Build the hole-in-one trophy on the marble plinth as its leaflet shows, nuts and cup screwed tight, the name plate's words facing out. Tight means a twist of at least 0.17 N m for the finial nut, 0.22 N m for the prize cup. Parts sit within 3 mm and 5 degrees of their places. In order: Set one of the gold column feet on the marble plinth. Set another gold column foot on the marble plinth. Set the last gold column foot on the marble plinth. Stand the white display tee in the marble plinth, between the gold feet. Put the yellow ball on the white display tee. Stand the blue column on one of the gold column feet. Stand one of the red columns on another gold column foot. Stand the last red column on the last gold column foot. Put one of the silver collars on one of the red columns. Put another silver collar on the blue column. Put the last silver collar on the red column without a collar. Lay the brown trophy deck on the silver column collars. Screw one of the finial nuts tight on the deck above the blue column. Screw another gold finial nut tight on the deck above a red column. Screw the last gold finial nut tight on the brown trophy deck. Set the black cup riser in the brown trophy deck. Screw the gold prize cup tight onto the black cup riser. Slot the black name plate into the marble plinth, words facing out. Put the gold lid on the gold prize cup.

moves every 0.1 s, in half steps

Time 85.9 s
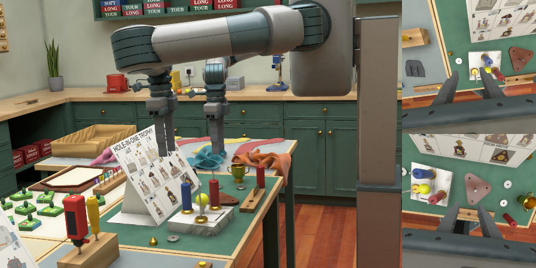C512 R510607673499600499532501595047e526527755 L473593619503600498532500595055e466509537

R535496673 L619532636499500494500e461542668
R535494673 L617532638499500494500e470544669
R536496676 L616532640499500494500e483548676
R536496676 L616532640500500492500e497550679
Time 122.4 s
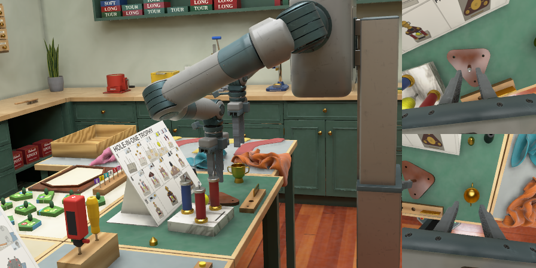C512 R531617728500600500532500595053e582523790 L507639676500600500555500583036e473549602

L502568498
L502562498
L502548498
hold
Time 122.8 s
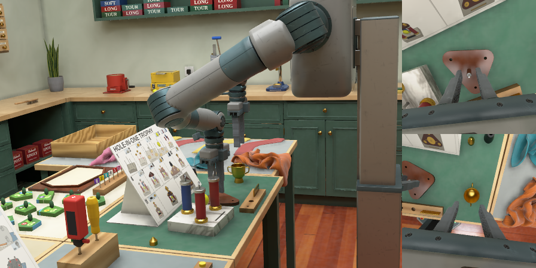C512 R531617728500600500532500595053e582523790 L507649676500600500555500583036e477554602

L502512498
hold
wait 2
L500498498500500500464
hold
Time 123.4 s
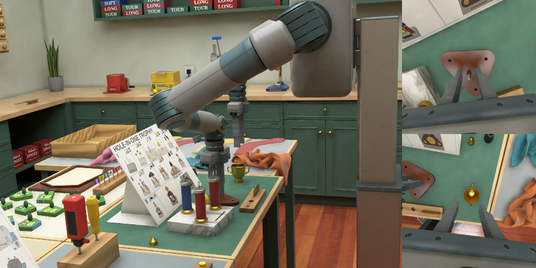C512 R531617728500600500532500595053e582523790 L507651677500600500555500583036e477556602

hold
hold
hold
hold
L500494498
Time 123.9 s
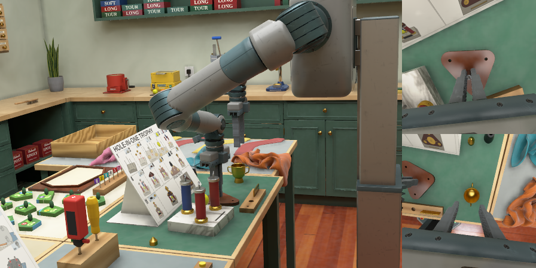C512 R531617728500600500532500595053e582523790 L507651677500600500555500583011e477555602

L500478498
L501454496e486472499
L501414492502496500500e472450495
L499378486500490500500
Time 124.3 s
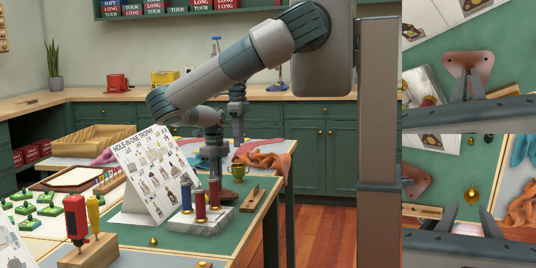C512 R531617728500600500532500595053e582523790 L507643676500600500554500584011e475552602

L495354471500480500500
L490346453500468500500
L485352428500452500500e458430433
L478364408498438500500e459434413
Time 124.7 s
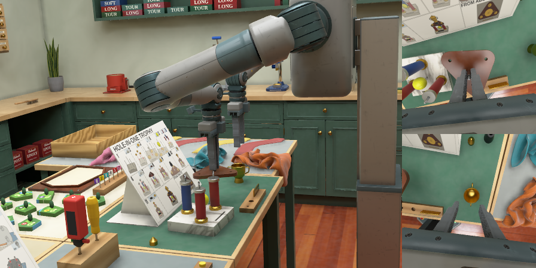C512 R531617728500600500532500595053e582523790 L505620669499600501538499592011e469541595

L473380391498426500500
L471396381498418498500
L470410374498412500500
L471420373498410500500
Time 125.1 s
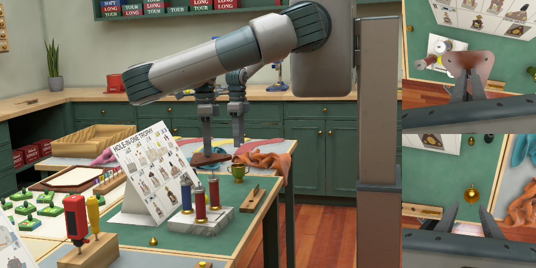C512 R531617728500600500532500595053e582523790 L501603651500600501495499600011e464533577

L471434371498408500500
L470456374500412500500e509478363
L475504392500424500500
L481548417500442500500
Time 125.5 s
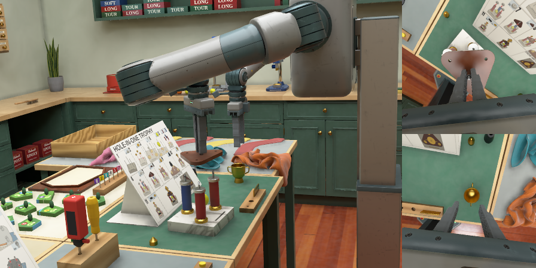C512 R531617728500600500532500595053e582523790 L496598633500600501451499587011e464530556

L489568449498464500500
L495560473
L500538490
hold
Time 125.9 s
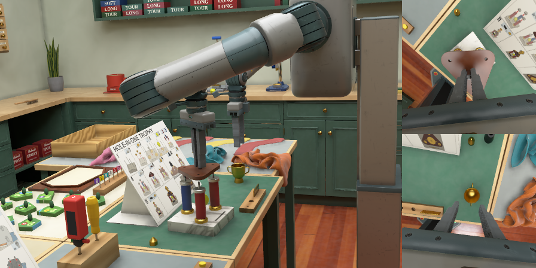C512 R531617728500600500532500595053e582523790 L495608628500600500442500581011e468536548

hold
hold
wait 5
L502500498
L502504498
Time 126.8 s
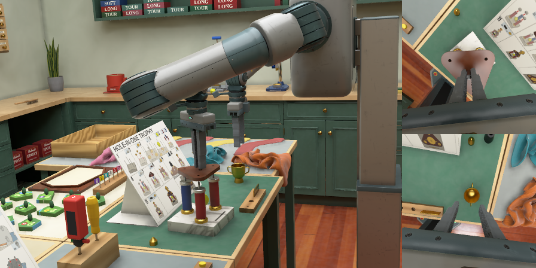C512 R531617728500600500532500595053e582523790 L495608628500600500442500581011e468537548

L502508498
L502510498
L500512498502500500500
L500510498
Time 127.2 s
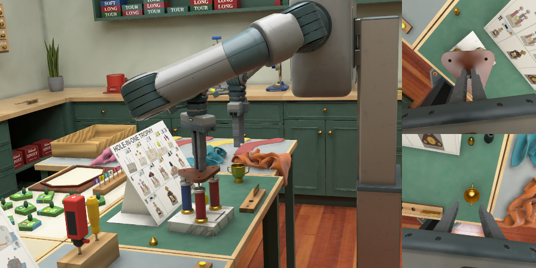C512 R531617728500600500532500595053e582523790 L495610628500600500442500581011e468538548

L500508498
hold
hold
hold
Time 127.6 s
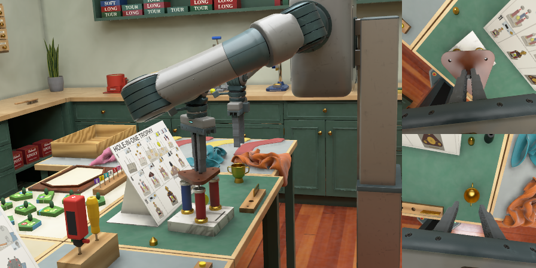C512 R531617728500600500532500595053e582523790 L495611628500600500442499581011e469538548

hold
L502508498
L503520496
L503526496
L502524498
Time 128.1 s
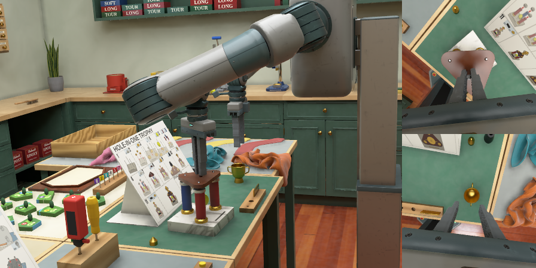C512 R531617728500600500532500595053e582523790 L495614628500600500442500581011e469540548

L500516498
hold
hold
L500500498500500500500
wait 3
L500498498
hold
hold
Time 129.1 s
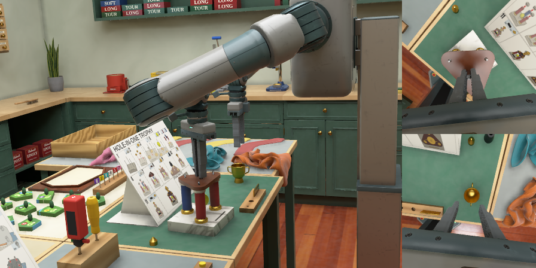C512 R531617728500600500532500595053e582523790 L495615628500600500442500581011e470541547

hold
hold
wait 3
L502498498500500500534
hold
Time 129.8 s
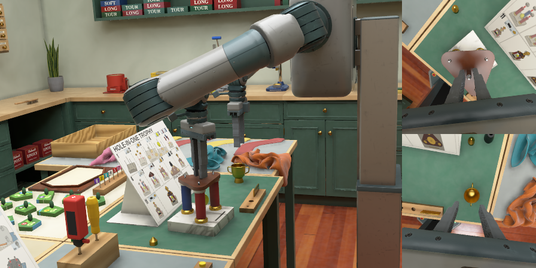C512 R531617728500600500532500595053e582523790 L495615628500600500442500581037e470541547

hold
hold
L500494498
L501478496
L494462491
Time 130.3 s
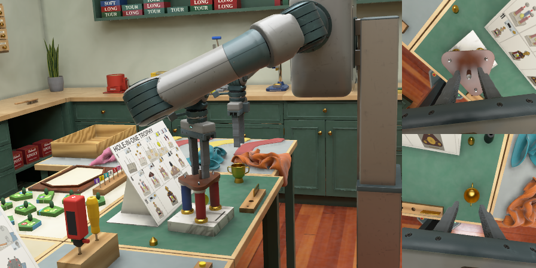C512 R531617728500600500532500595053e582523790 L495615628500600500442500581045e470541547

L467452467500498500500
L438462440500496500500
L410496416500492500500
L396534403500492500500e535476390
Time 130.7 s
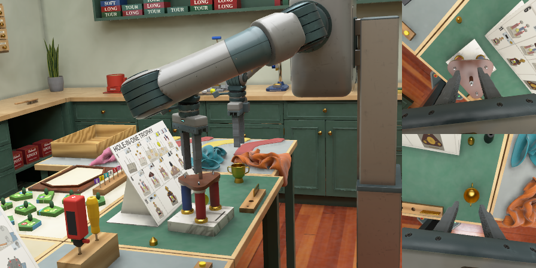C512 R531617728500600500532500595053e582523790 L487609622500600500440500580045e470535538

L391564398500490500500e541488398
L389578396500492500500e541494412
L391584398500492502500e540502426
L398590406500492502500e535510445
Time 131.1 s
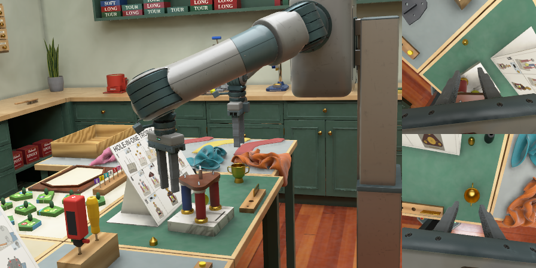C512 R531617728500600500532500595053e582523790 L470620606501600500436500577045e477533523

L419602424e526522468
L441608444502494502500
L468596466
L485570483
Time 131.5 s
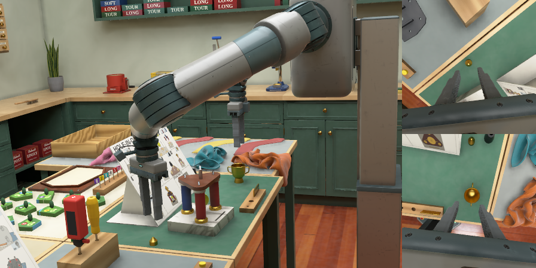C512 R531617728500600500532500595053e582523790 L458636595501600500434500575045e481538519

L495538495500500502500
hold
L500504500
hold
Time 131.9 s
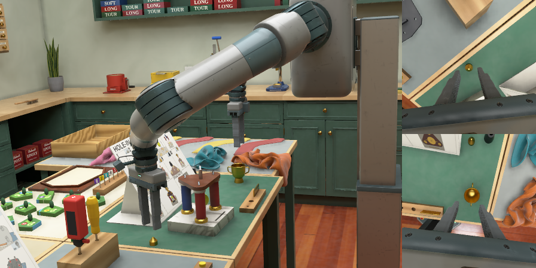C512 R531617728500600500532500595053e582523790 L457641595500600500434500575045e481540520

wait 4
L504498501
hold
hold
L502498500
hold
hold
hold
Le486480510
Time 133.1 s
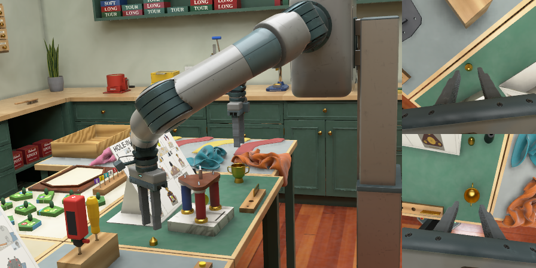C512 R531617728500600500532500595053e582523790 L457641595500600500434500575045e481540520

Le477464516
Le467448522
Le467446524
Le466444528
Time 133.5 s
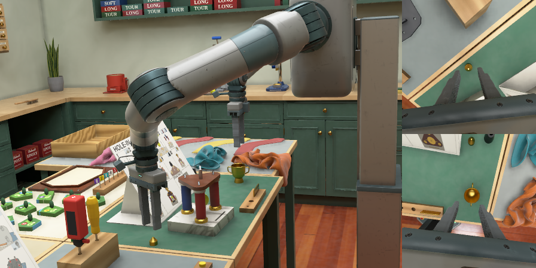C512 R531617728500600500532500595053e582523790 L457641595500600500434500575045e477534523

Le466442532
Le467442535
Le466440540
Le467442545
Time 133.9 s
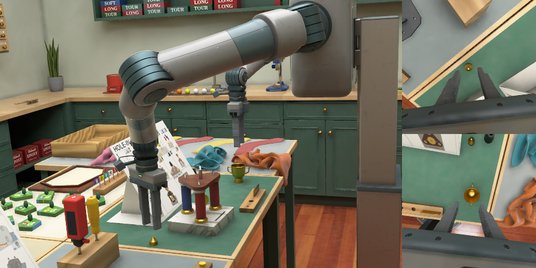C512 R531617728500600500532500595053e582523790 L458641595500600500434500575045e472524527

Le469444547
Le474452544
hold
hold
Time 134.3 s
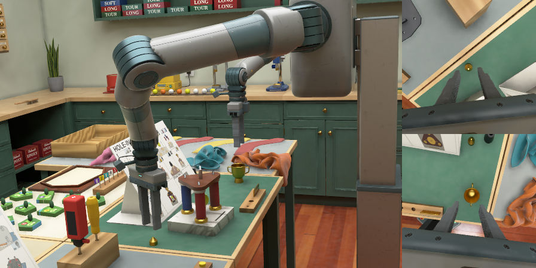C512 R531617728500600500532500595053e582523790 L457641595500600500434500575045e468516533

hold
L502498498
hold
hold
L502516500e502520502
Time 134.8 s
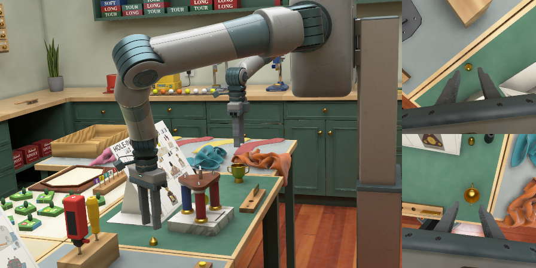C512 R531617728500600500532500595053e582523790 L457641595500600500434500575045e468516534

L502534498e506542501
L503558496e515574495
L500566498e517578497
L503562496e511562504
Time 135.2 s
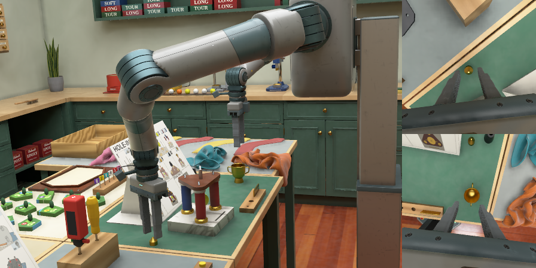C512 R531617728500600500532500595053e582523790 L457650595501600500434500575045e470524533

L502546498e506544509
L502526498e502524509
L502512500e501512506
hold
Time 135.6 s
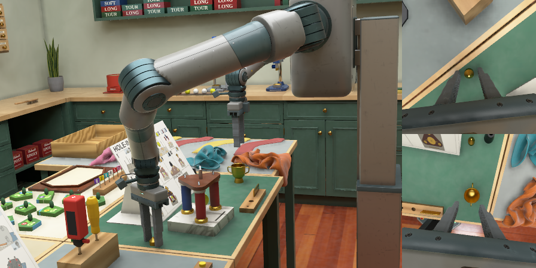C512 R531617728500600500532500595053e582523790 L458655595500600500434500575045e471529534

hold
hold
L502498498500500500460
L502498498500500500460
L502498498500500500468
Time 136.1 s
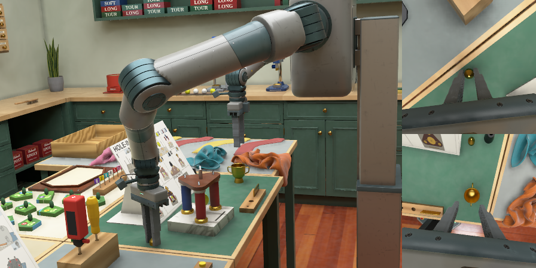C512 R531617728500600500532500595053e582522790 L458655595500600500434500575024e471529534

hold
L502494500
L502474500
L504448503
L508404512500498500500
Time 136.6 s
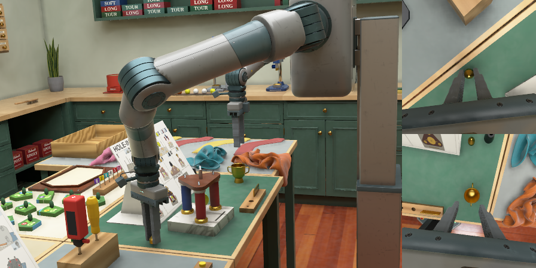C512 R531617728500600500532500595053e582522790 L458652595500600500434500575024e471527533

L518370524500496500500e493428482
L532350549500492500500e486418497
L548350570498488500500
L562362593498484498500
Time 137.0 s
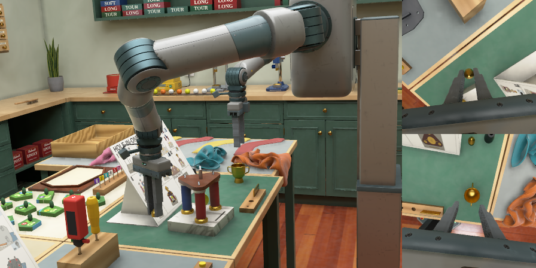C512 R531617728500600500532500595053e582523790 L461631601499600501431499573024e469516531

L573376609498482498500
L579388621500480498500e464456595
L581398623500478500500
L578424618500480500500
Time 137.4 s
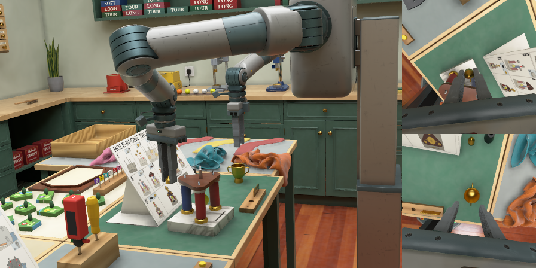C512 R531617728500600500532500595053e582523790 L472613619500600500424500565024e464509543

L572454607500482500500
L553494577500488498500
L530520544500492498500
L513526517
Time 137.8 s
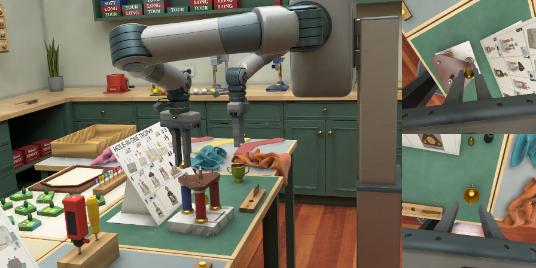C512 R531617728500600500532500595053e582523790 L482608634500600499419500558024e461509558

hold
hold
hold
hold
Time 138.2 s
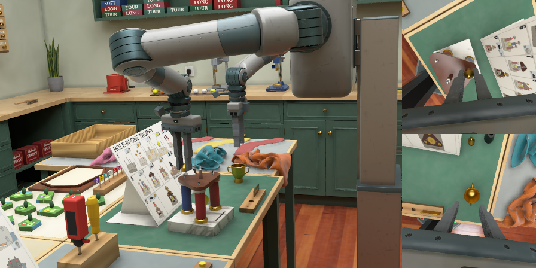C512 R531617728500600500532500595053e582523790 L482611634500600500418500558024e461511558

hold
L500502498
L501508496
L501512496e499502504
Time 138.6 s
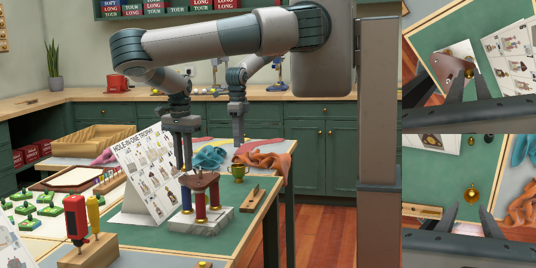C512 R531617728500600500532500595053e582523790 L482611634500600500418500558024e461511558

L503514496
L502512498
L502512498
L502512498
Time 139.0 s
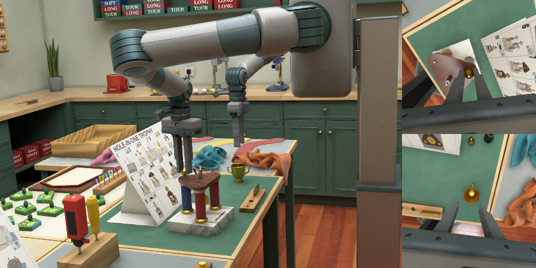C512 R531617728500600500532500595053e582523790 L482613634500600500418500558024e461512559

L500512498
L500510498
L502508498
L502504498
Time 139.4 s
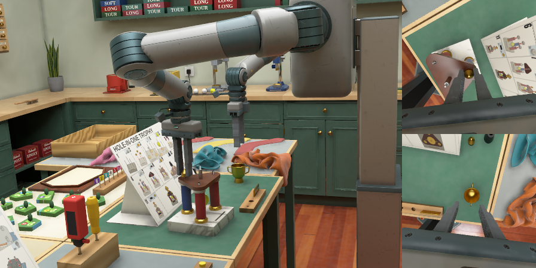C512 R531617728500600500532500595053e582523790 L482615634500600500418501558024e461514559

hold
L502500498
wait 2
L502500498502544502500
L502500498502588502500e497480514
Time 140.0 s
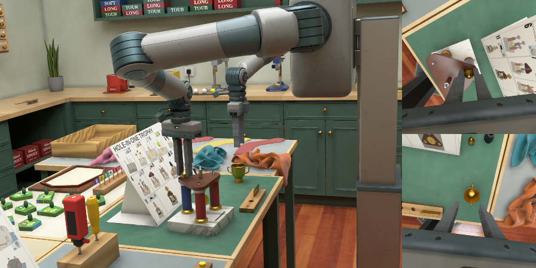C512 R531617728500600500532500595053e582523790 L482616634500600500420500561024e461514559

L502500498500624500500
L502500498500638500500e496466524
L502500498500642500500
L502500498500644500500e496462524
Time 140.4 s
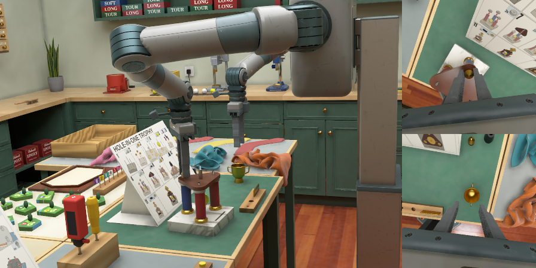C512 R531617728500600500532500595053e582523790 L482616634500600500478500598024e460509562

L502500498500644500500
L502500498500644500500e498462532
L502500498500644500500
L502500498500644500500
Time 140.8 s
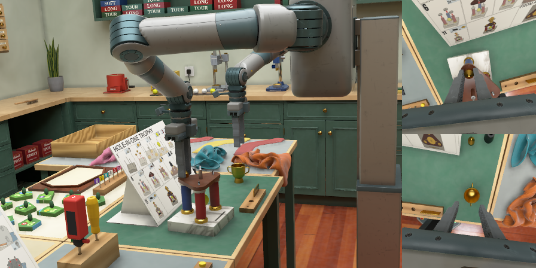C512 R531617728500600500532500595053e582522790 L482616634500600500554500584024e460502566

L502500498500644500500e500466533
L502500498500644500500
L502500498500644502500e501464537
L502500498500644502500
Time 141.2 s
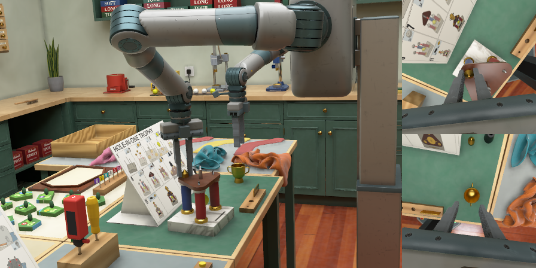C512 R531617728500600500532500595053e582523790 L482616634500600500598500521024e460497570

L502500498500644502500e503462539
L502500498500644500500
L502500498500642500500e501484516
L500500498500640500500e501496506
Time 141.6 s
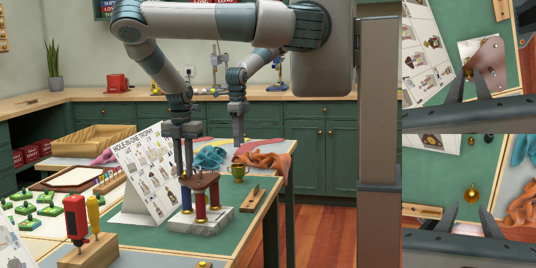C512 R531617728500600500532500595053e582522790 L482616634500600500584500446024e460491575

L500500498500638500500
L500500498500638500500e500508500
L500500498500638500500
L500500498500638500500e500502502
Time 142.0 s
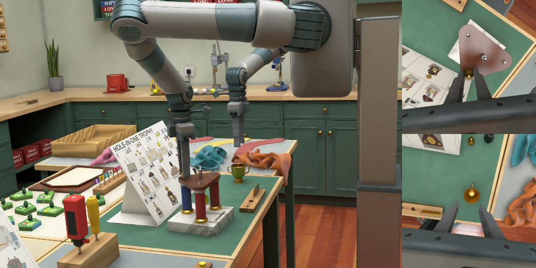C512 R531617728500600500532500595053e582523790 L482616634500600500524500403024e460491575

L500500498500638500500e500504502
L500500498500636500500
L500500498500636500500e499514494
L500500498500636500500
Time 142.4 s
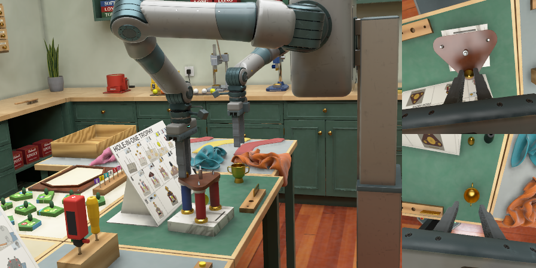C512 R531617728500600500532500595053e582523790 L482616634500600500452500412024e460491576

L500500498500638500500
L500500498500638500500e499506496
L500502500500638500500
L502502500500640500500
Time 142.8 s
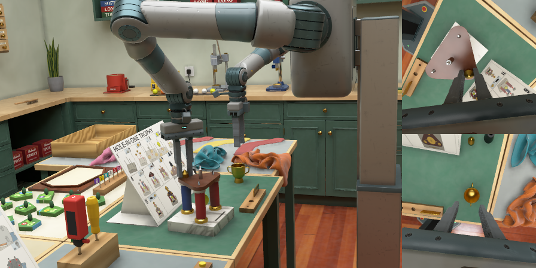C512 R531617728500600500532500595053e582523790 L482616634500600499405500469024e460491575

L502502500500622500500
L502500500500582500500
L502500500500542500500
hold
